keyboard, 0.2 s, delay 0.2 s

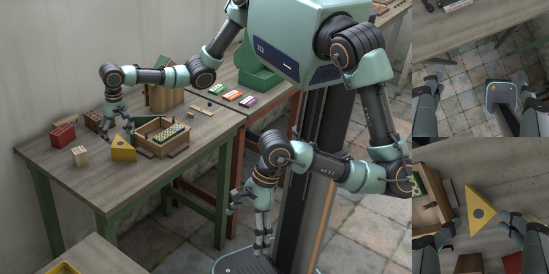R -290 851 1257, 1 100 0, -76 0 -65, 65, tips 0 -42 145, 12 40 146, -12 40 146. L 117 771 735, -23 97 -11, -44 0 90, 126, tips 0 75 145, 12 -74 147, -12 -74 147. Base. Camera 1801, 2 56 83, 100 -3 0

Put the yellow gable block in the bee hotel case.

R> f12 w1 x1 thumb 0 2 0 index 0 -3 0 middle 0 -3 0
